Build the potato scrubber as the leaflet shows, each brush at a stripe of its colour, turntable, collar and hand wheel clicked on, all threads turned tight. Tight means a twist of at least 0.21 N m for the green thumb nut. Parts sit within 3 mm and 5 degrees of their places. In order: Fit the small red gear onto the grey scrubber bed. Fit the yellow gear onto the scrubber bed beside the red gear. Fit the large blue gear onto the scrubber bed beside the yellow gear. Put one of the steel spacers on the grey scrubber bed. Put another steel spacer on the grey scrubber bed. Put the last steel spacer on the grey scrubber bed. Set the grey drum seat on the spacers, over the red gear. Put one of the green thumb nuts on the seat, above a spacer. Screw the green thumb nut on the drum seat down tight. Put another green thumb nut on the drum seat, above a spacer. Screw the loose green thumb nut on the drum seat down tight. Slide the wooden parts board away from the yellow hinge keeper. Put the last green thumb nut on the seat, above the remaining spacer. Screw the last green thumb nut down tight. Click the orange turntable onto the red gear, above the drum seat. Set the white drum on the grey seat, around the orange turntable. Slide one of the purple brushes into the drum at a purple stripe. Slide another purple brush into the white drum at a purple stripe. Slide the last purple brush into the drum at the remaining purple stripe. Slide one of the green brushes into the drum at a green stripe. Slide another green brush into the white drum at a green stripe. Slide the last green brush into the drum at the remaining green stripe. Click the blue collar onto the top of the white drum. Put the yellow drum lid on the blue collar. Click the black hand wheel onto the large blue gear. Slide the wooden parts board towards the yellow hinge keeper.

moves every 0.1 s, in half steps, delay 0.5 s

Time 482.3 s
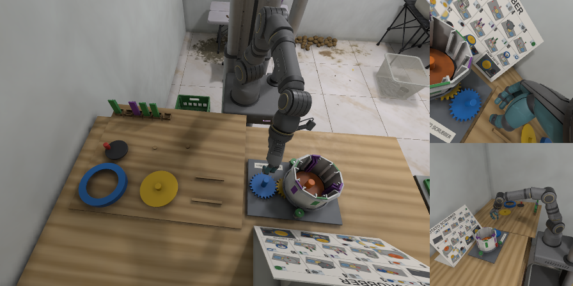C560 R539654319492597523474520406020t512523604i520555605m505555605e546597412

R350516543508500488500
R352516551506498486500
R354514557502498486500
R359514563500496486500
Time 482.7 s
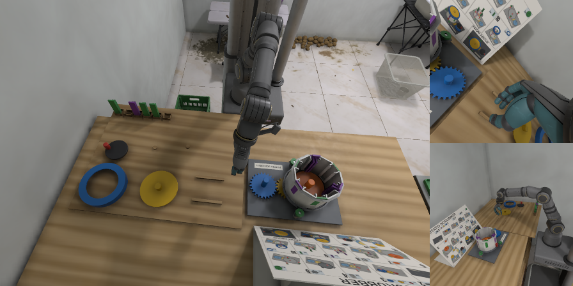C560 R513657321496594534473532409020t512523604i520555605m505555605e539600405

R361514569498496486500
R363514575494496486500
R367512581492496488500
R371512587488496490500
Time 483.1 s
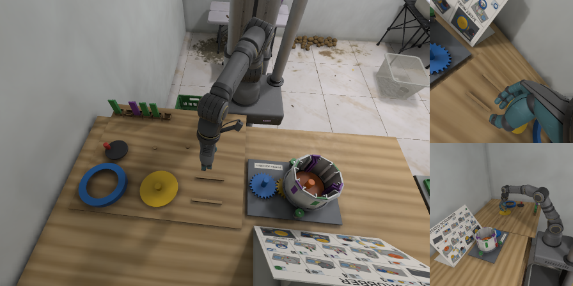C560 R493659327502593538475537411020t512523604i520555605m505555605e533602402

R375510591486496492500
R379510597484494494500
R381510601482494494500
R387508609480494498500
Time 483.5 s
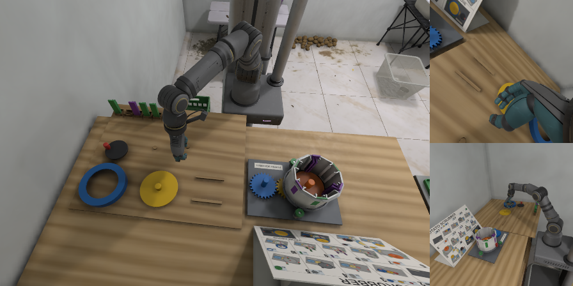C560 R472662337508592538480539410020t512523604i520555605m505555605e524604401

R391508613480496500500
R399508617478496502500
R403506621478496504500
R409506625476496508500
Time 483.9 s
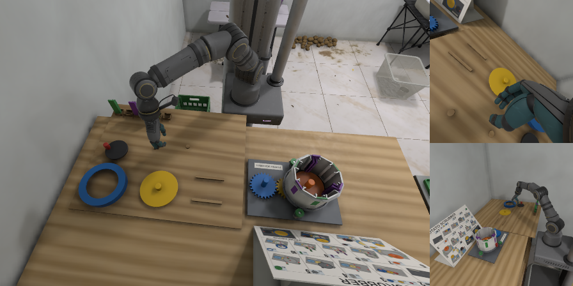C560 R453663350512594532484533407020t512523604i520555605m505555605e513607403

R413504629476498512500
R421506629476498514500
R429506625478498516500
R445506606482498514500
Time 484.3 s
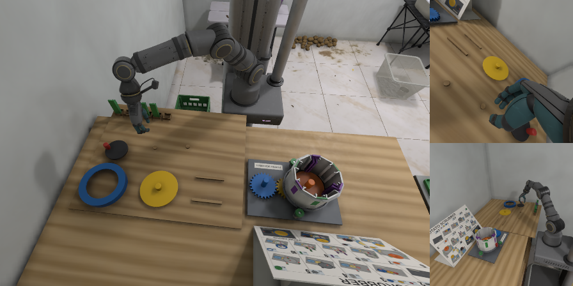C560 R436665367512597522487523404020t512523604i520555605m505555605e504610409

R459508584486498512500
R476506552
hold
hold
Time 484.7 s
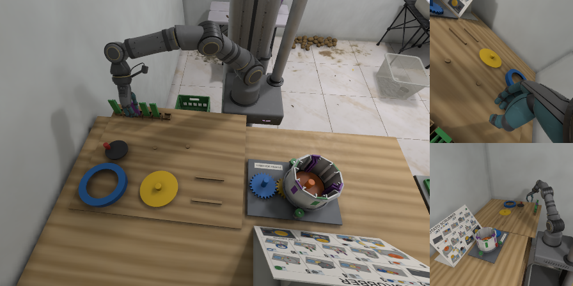C560 R422666386508599509488510401020t512523604i520555605m505555605e496612418

hold
hold
hold
hold
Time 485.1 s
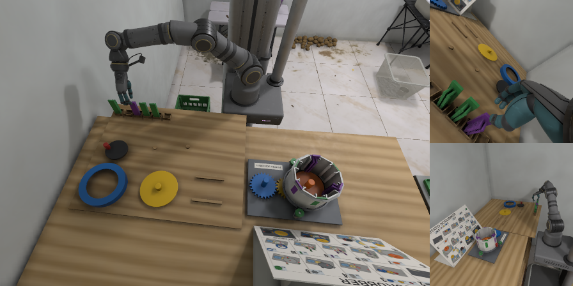C560 R414667400501600501489501401020t512523604i520555605m505555605e492615425

R502500498
R504500498
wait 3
R500498498
hold
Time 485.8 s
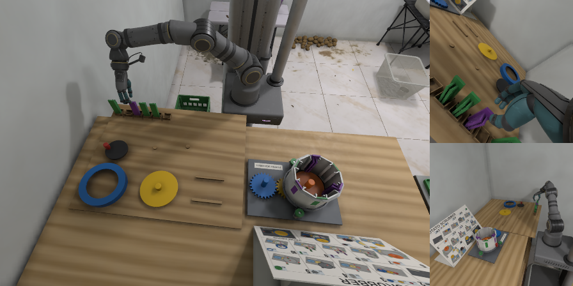C560 R414667401500600500489500401020t512523604i520555605m505555605e491615425

R500500498
R500514498
R498526498e496506492
R498536498
R500534498
R500524500
R502514500
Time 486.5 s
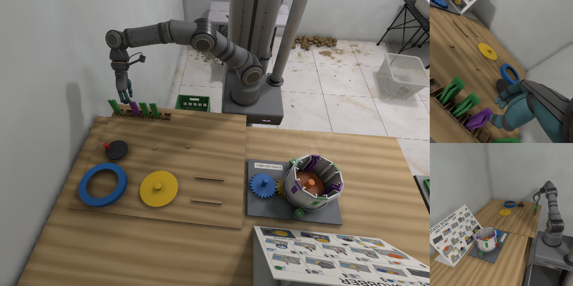C560 R414667401500600500489500401020t512523604i520555605m505555605e492615425

hold
hold
hold
Rt500502500i500498500m500497500
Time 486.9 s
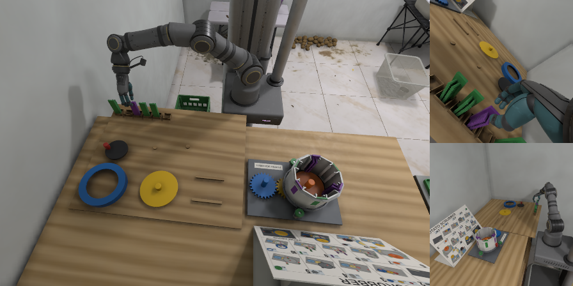C560 R414672401500600500489500401020t512523604i520555605m505555605e491616424

Rt500504500i500495500m500495500
Rm500495500
Rt500503501i500495500m500495500
Rt500503501i500495500m500495500
Rt500503500i500495500m500495500
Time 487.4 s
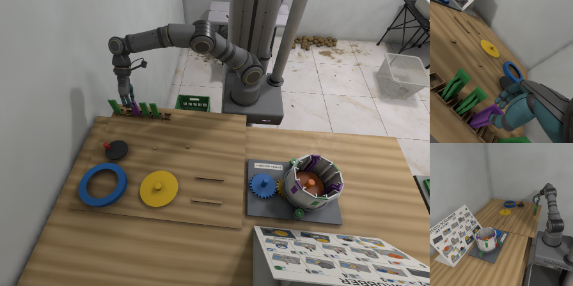C560 R414674401500600500489500401020t512523604i520555605m505555605e491616424

Rt500505500i500495500m500494500
Rt500506500i500495500m500494500
Ri500495500m500498500
Rt500504498i499498499m500498498
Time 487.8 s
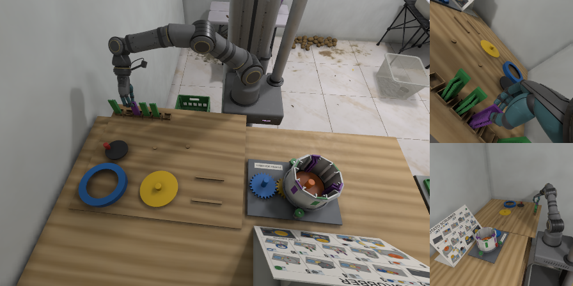C560 R414674401500600500489500401011t512527604i520551605m505550605e491616424

Rt501511495i498495497m499495496
Rt502517493i497492496m499491495
Rt502518493i498493496
R500500498498500502500t502518493i498492496m499491496
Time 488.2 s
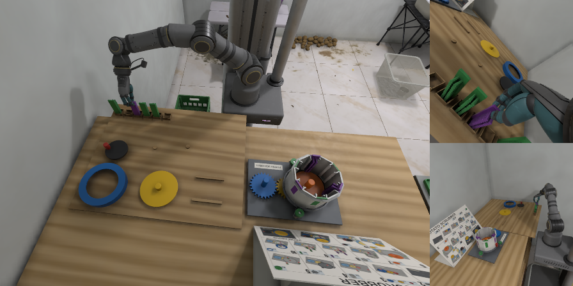C560 R414673401500600500489500401003t513530605i521545606m506545606e491615424

hold
hold
R500500500500500500500
hold
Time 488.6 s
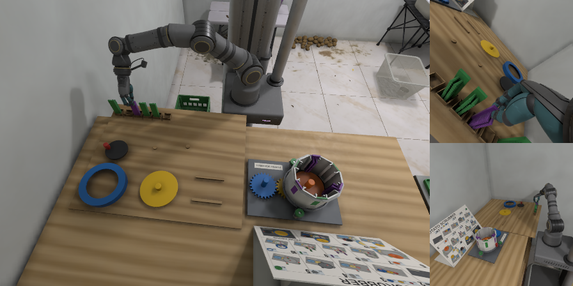C560 R414673401500600500489500401001t512531604i520544606m505544605e491616424

hold
R500500498
hold
hold
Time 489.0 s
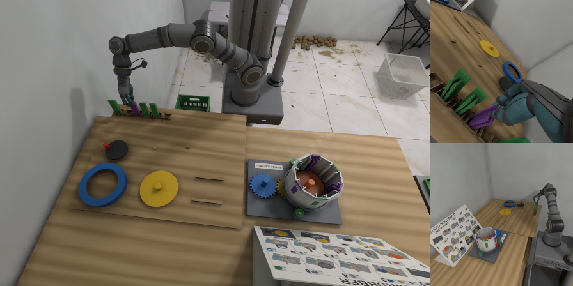C560 R414673401500600499489499401000t512531604i520544605m505544605e491615424

R500472498
R500442498
R496402498
R496374496500504498500
R502358488500512496500
R516354476498520492500
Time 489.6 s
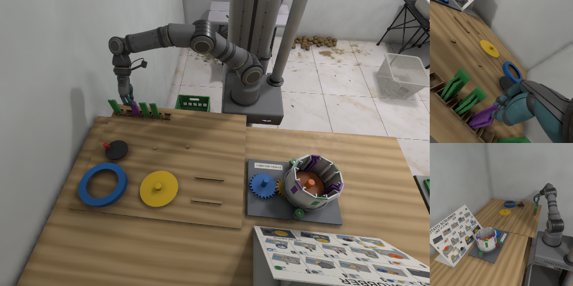C560 R414673401500600500489500401000t512531604i520544605m505544605e491615424

R540362458498532490500
R558378448496538488500
R552414456496530490500
R534452472
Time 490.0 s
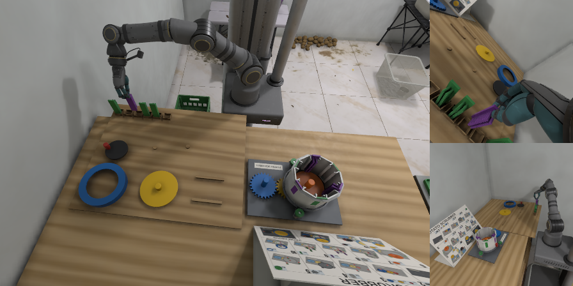C560 R413660401500600500488500401000t512531604i520544605m505544605e491615425

R514482488498508496500
hold
hold
hold
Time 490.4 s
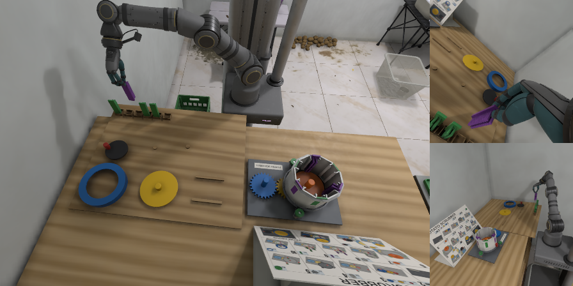C560 R418639395505600498472500404000t512531604i520544605m505544605e495611425

R532476474500514496500
R566454451500528490500
R597436429498540486500
R613434421498544486500
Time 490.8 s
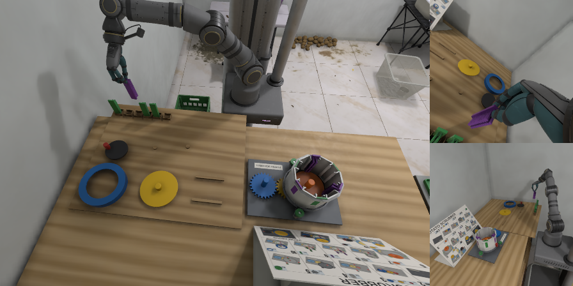C560 R421635393507600497467499406000t512531604i520544605m505544605e500607424

R619442419496544486500
R623448419496544486500
R625454419498540488500
R627458419498538488500
R629462417498536490500
